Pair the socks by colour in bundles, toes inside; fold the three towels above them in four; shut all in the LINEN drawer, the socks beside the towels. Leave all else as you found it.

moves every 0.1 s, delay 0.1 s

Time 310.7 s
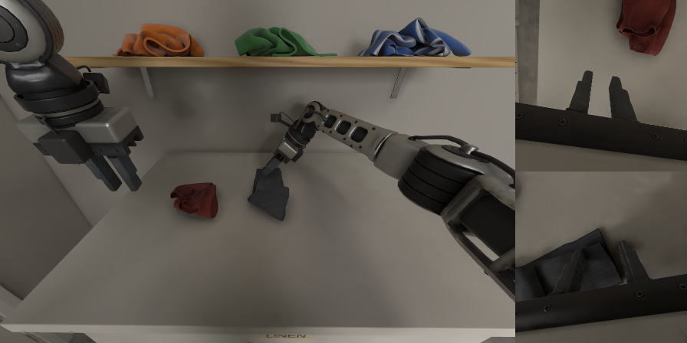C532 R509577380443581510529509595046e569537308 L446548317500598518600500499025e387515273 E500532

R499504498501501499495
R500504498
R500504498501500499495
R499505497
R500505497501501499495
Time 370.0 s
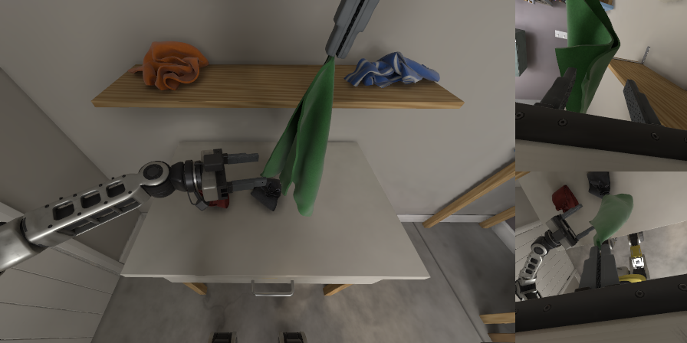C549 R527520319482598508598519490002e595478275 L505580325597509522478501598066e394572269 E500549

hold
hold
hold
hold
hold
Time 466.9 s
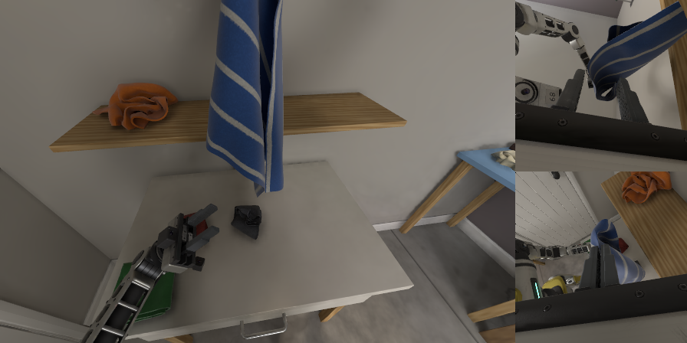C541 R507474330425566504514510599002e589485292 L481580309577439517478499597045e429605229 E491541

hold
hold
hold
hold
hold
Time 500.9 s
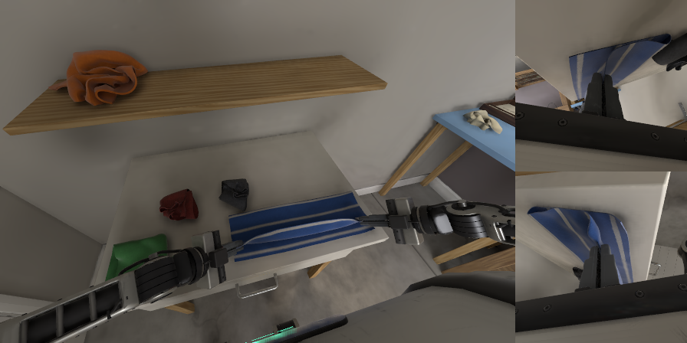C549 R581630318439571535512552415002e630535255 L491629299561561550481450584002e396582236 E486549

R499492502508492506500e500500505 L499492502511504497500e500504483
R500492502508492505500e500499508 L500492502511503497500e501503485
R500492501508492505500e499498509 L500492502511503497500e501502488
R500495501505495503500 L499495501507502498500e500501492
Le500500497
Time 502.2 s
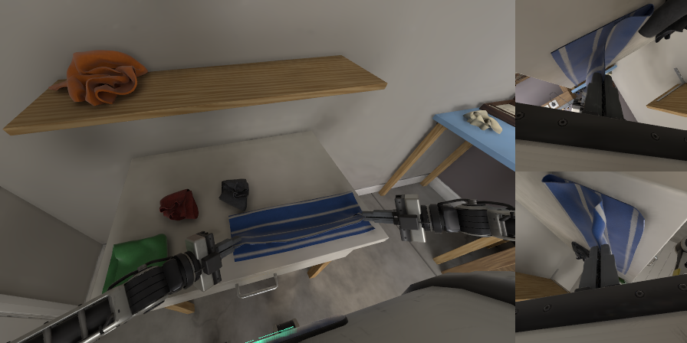C549 R581625319426558535518567428002e630535258 L491624300569544557483433572002e396584227 E486549

R501508496 L502509497499495505500
R501510495 L502510495498494507500
R501510496 L501509495498494507500
R501510496 L501510496499494506500
R501509496 L501510497499494506500
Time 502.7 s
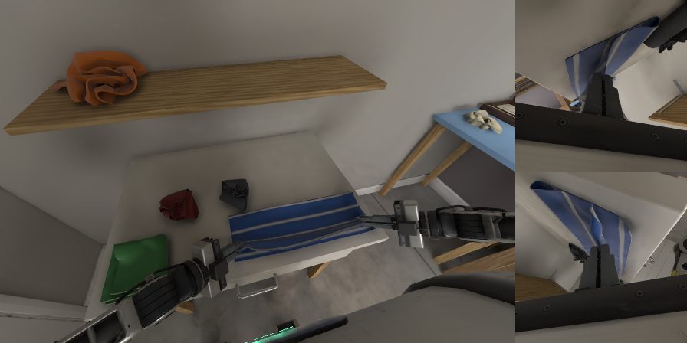C549 R581629317426557535517567428002e629534264 L491629299559552562483433573002e402589221 E486549

R501506498 L500506498499496504500
hold
hold
hold
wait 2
R500500500500500500520 L500500500500500500520
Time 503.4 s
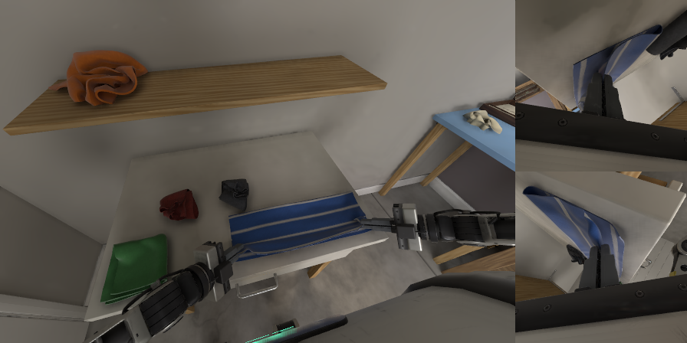C549 R581631316426557535517567428002e628534268 L492631298554555564482433572002e406592218 E486549

hold
hold
hold
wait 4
R505500500 L496499498
R510499501 L493499496
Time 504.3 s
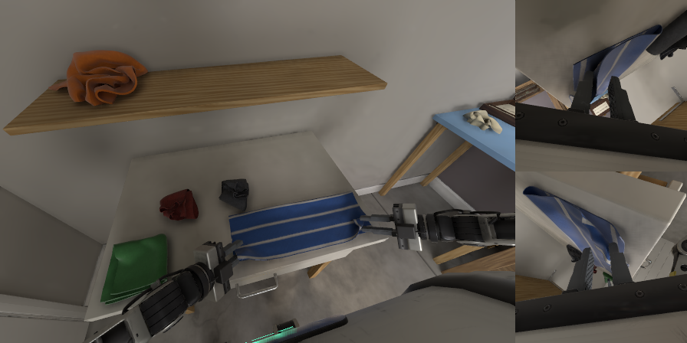C549 R581631316426557535517567428022e628534268 L492631298554555564482433572022e406592218 E486549

R513499501 L492499496
R513499502 L491498497e495496492
R513499502 L491498497e496496490
R513499502 L491499496e496496491
R512500502 L491499496
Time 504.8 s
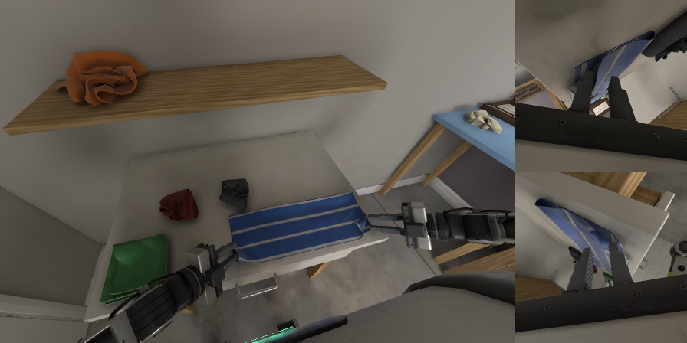C549 R588631317426557535517567428022e628534267 L487630296554555564482434573022e403589214 E486549

R512500502 L492498496
R513499501 L492498497
R513497501 L492497497
R511490501e501494495 L491489496e496495498
R510481501e503489487 L491480495e487487497
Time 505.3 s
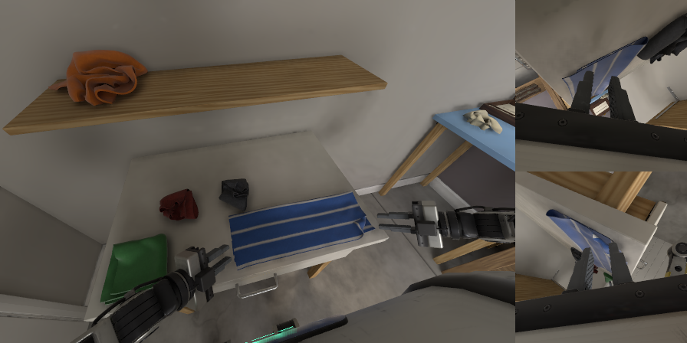C549 R595630318426557535517567428022e628534267 L482629294553555564482433573022e400586211 E486549

R511473500e505485479 L490477494
R510474501e503489481 L491478494
R505486501e501495489 L495487497
Re499498497
hold
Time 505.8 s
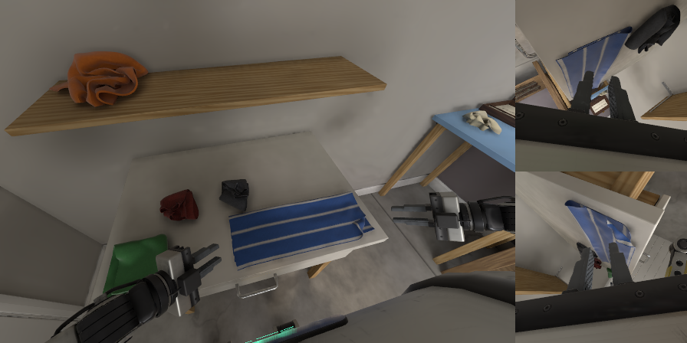C549 R600620318426557535518567428022e630530259 L478619291554555564482433573022e394580210 E486549

hold
R494500499499495495478 L492496507500503506528
R488500498499490490500 L484493513499506512500
R486500498499488489500 L481493515499507513500
R487500498499488488500 L482493515499506513500
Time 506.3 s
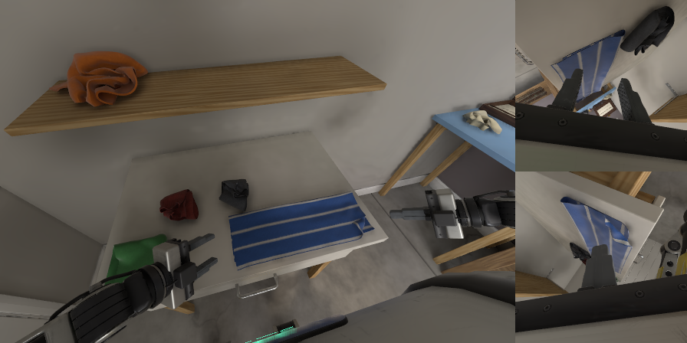C549 R597620318428563529528565429000e630529258 L474617294551560561492433573050e390577216 E486549

R488499497499488488500 L482493515498506514500
R488499497498488488500 L482492515498506514500
R488500498498488488500 L481492515499506513500
R488500498499488488500 L481493515499506513500
R489499498499488488500 L481493515498506513500
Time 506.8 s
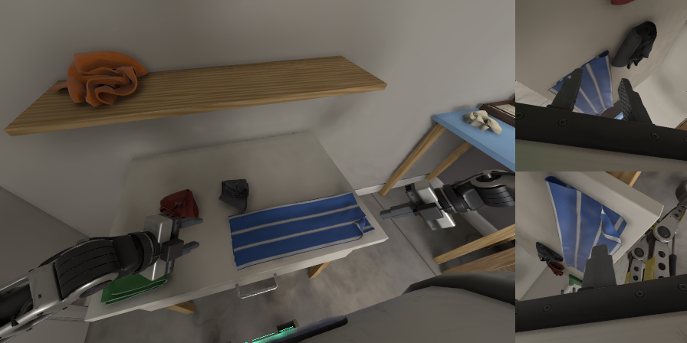C549 R590620317439579511557553437000e630526259 L464613302541574554517436574050e385570228 E486549

R489499499499488488500 L482492515498506513500
R489500499498488488500 L482491515499507513500
R489499498498488488500 L481491515499507514500
R489499498499488488500 L481491515499506514500
R489499499499488489500 L481492515499506513500
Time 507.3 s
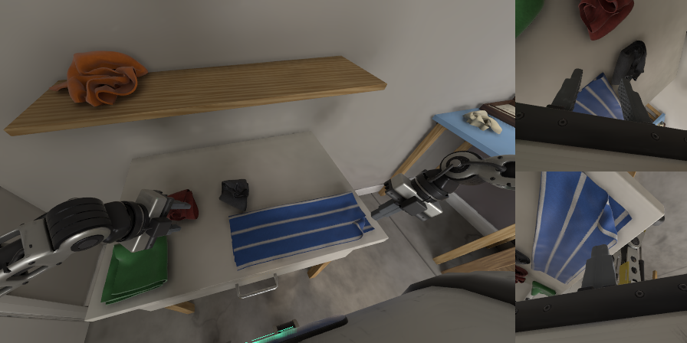C549 R584619316458591497580536452000e629527263 L454609311527584548542445572050e384565238 E486549

R489499499498488488500 L481492516499506513500
R490499499499488488500 L480490515499506513500
R492503499501489491500 L475483511500506512500e495484509
R493507499503490494500 L471475507501506511500e490479501
R494508499504491495500 L468471506502506511500e491480497
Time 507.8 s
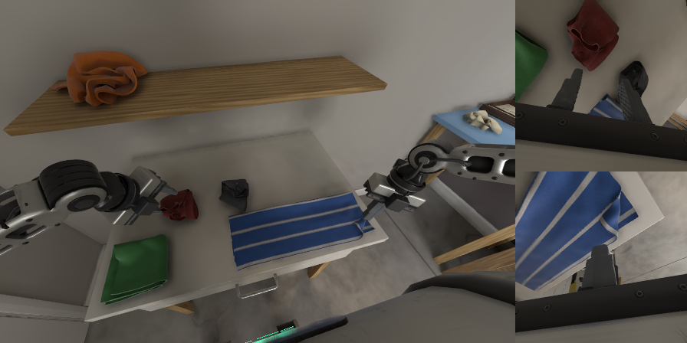C549 R578619315480597489595516472000e628531270 L442602319511589544563459566050e383560245 E486549

R495509499504491495500 L468470506502506511500e491480495
R495509499504491495500 L469471506502506511500
R494509498504490496500 L469471507502506511500
R494509498504490496500 L468471507502506511500
R494509499504491495500 L469471506502507511500
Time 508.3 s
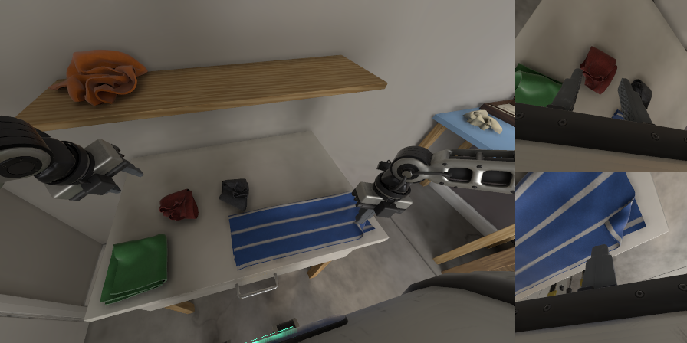C549 R575624314491599494599509490000e626534274 L424585322498588547577472557050e379549243 E486549

R494509499504491495500 L469471506502507511500
R495508499504491495500 L470469506503506511500
R497507499 L477465505503504509500
R499507500 L484461503502502507500
R501507500500500500500 L488458503502502507500
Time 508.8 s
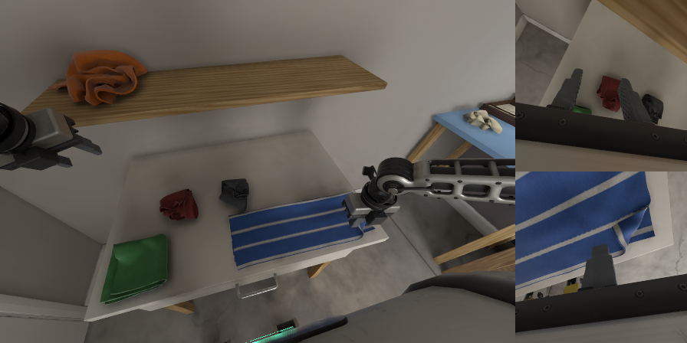C549 R572628314499600500600501506000e625538278 L409568325486584552588486546050e376541240 E486549

R500507500 L489458503503502507500
R500507500 L488458503503502507500
R500506500 L488459503503502507500e501484507
R500506500 L488458503503502507500
R500506500 L489461502503502506500
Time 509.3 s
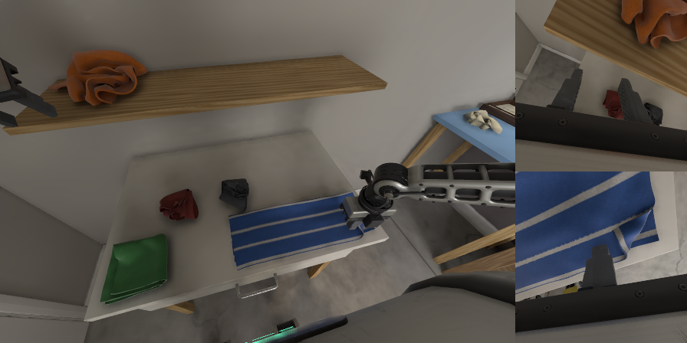C549 R572632314499600500600501506000e624540279 L402545327478579557591496542050e376534243 E486549

L494476501502502504500
R500501500
hold
hold
R500501500
R500503500
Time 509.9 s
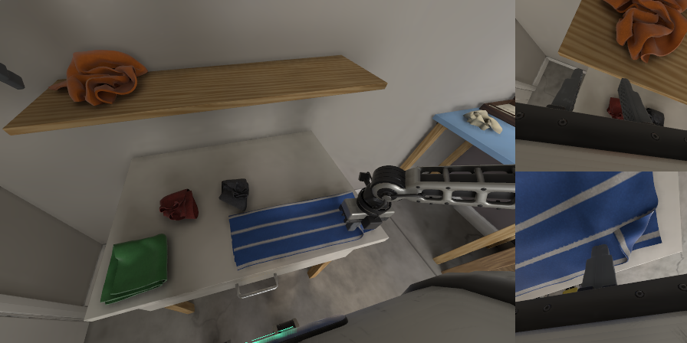C549 R572634314499600500600501506000e623541280 L399534327474576560592500539050e377530245 E486549

R501504500500500499500
R502503500 L499500500
R506502500
R510500501 L500500500
R512500501
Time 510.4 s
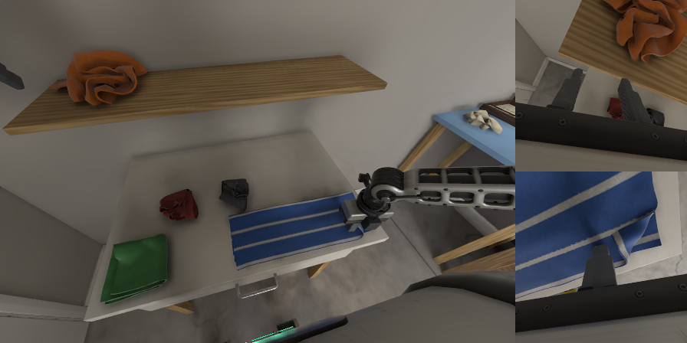C549 R574635314500600500600500506000e623541280 L399534327474576560592500539050e377530245 E486549

R513500502
R513500502
R513499502
R513499501
R512500501
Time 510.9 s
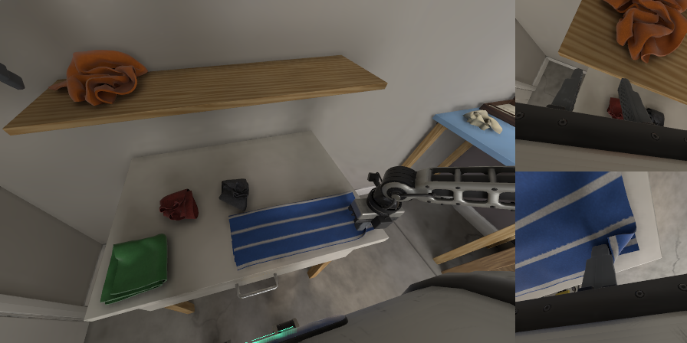C549 R581635315500600500600500506000e625538277 L399534327474576560592500539050e377531245 E486549

R513500501
R514499500
R514498500
R514498500
R514499500
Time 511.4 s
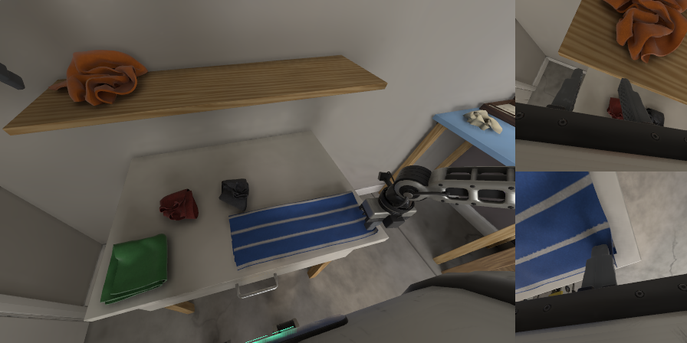C549 R588635315500600500600500506000e626535274 L399534327474576560592500539050e377531245 E486549

R514499499
R514499499
R513497500
R508488501
R502477503
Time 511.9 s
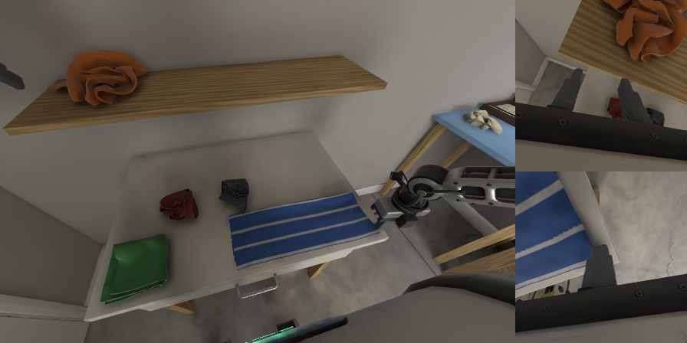C549 R596634315500600500600500506000e628532270 L399534327474576560592500539050e377531245 E486549

R500473503
R500475503
R500485502
R500495501
hold
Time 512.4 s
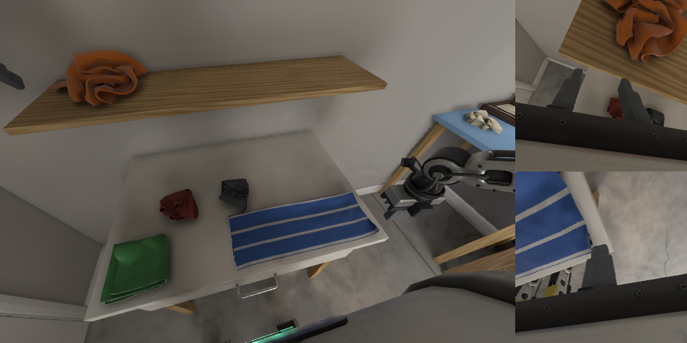C549 R596622316500600500600500506000e629527266 L399534327474576560592500539050e377530245 E486549

hold
R480498500500499500540
R461496499500498500540
R454496498500497500540
R454496498500497500511
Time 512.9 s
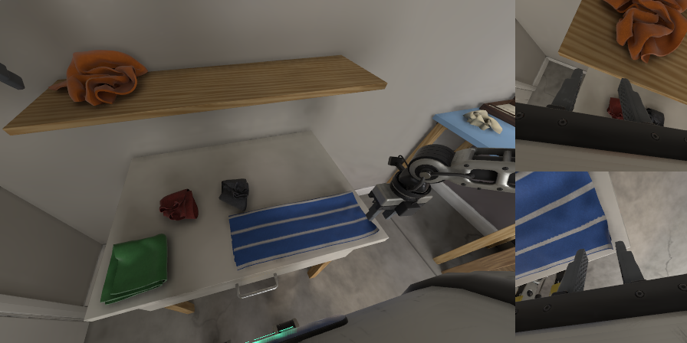C549 R585621316500600500600500508049e628530269 L399534327474576560592500539050e377530245 E486549

R454496498500498500500
R454496498500498500500
R454496498500498500500e486519529
R454496498500498500500
R454495499500497500500
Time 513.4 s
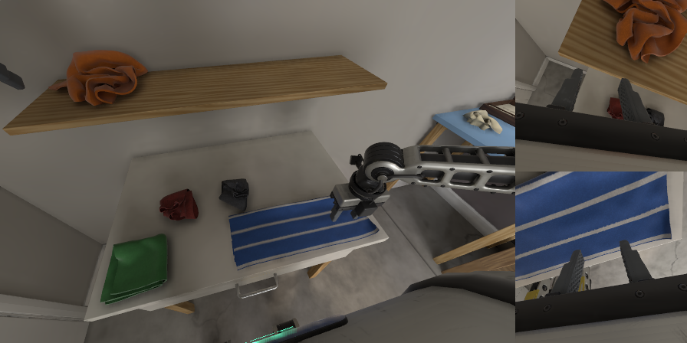C549 R560618315500600500599500512050e622540283 L399534327474576560592500539050e377531245 E486549

R454497497
R453501496500498500500
R452505495500497500500
R451506494500497500500
R451507493500498499500e455520528
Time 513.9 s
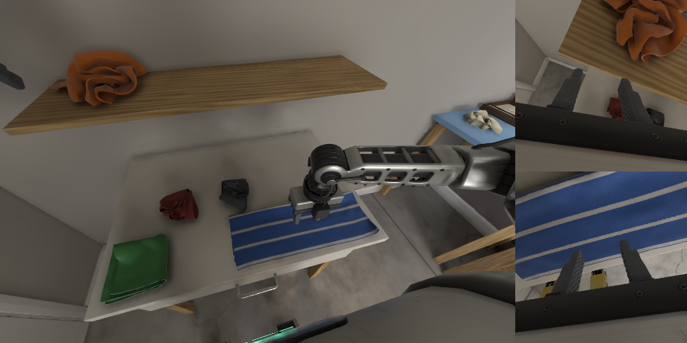C549 R533619313501600500598499517050e606553300 L399534327474576560592500539050e377531245 E486549

R451507493501498499500
R451506494501498500500
R451507493500498500500
R451507494500498499500
R450507494500497499500
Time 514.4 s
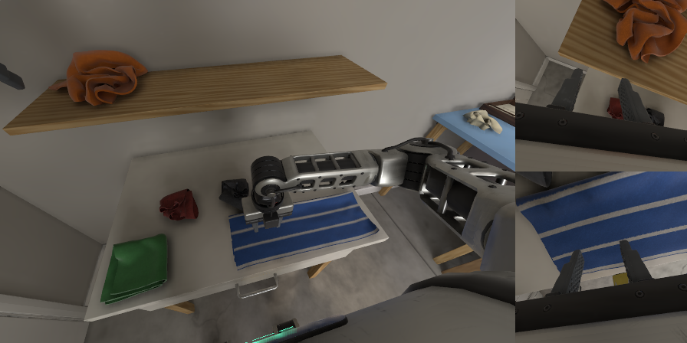C549 R506623309503600500598497521050e579564312 L399534327474576560592500539050e377530245 E486549

R454507494
R470512495
R487517497
R495519499
R496518499
